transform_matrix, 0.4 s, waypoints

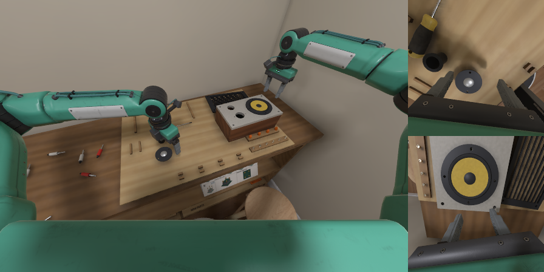R 708 -327 166, 0 0 -100, 81 58 0, 56. L 457 139 88, 1 -1 -100, -66 -75 0, 92. Base. Head 0 50. Camera 132 -1 538, 63 0 -77, 0 -100 0
right matrix: -0.584 0.811 -0.004 0.708 0.811 0.584 0.000 -0.327 0.003 -0.003 -1.000 0.166; gripper: 0.056
left matrix: 0.749 -0.663 0.006 0.457 -0.663 -0.749 -0.009 0.139 0.011 0.003 -1.000 0.088; gripper: 0.092
base: 0.000 0.000 0.000
head: -0.002 0.881

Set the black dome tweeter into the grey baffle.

right matrix: -0.584 0.811 -0.007 0.708 0.811 0.584 0.010 -0.327 0.012 0.001 -1.000 0.166
left matrix: 0.762 -0.647 -0.003 0.441 -0.647 -0.762 0.001 0.172 -0.003 0.001 -1.000 0.075
base: 0.001 0.000 0.000
